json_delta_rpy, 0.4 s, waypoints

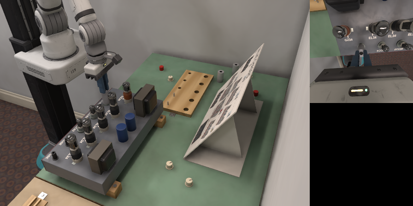R 448 -133 162, 1 0 -100, 15 -99 0, 12. Base. Camera 1132 -745 795, -47 63 -62, 83 56 -6

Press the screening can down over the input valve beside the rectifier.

{"arm": {"position": {"x": 2.8, "y": -0.5, "z": -2.0}, "rotation": {"roll": 0.0, "pitch": -0.1, "yaw": 0.0}}}
